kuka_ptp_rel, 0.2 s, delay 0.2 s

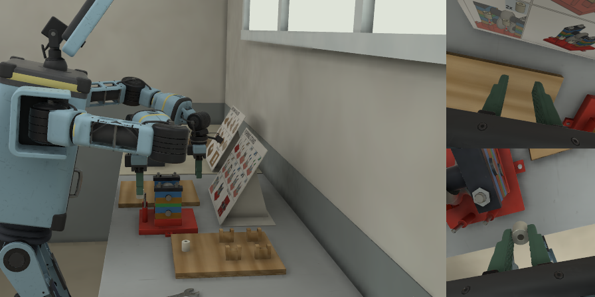R joints 96 33 -92 135 83 -91 112, 278 -102 149, 0 -1 -100, -16 -99 1, 21. L joints 105 33 -111 79 -83 71 36, 546 227 100, 1 0 -100, -14 -99 0, 35. Torso joints 500. Base. Camera 70 -1742 648, 27 94 -22, 96 -27 3

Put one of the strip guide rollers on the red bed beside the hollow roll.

R: PTP_REL {A1 -0.77, A2 -2.29, A3 -0.84, A4 -2.69, A5 -0.98, A6 0.21, A7 -0.55}
R: GRIP(12.2)
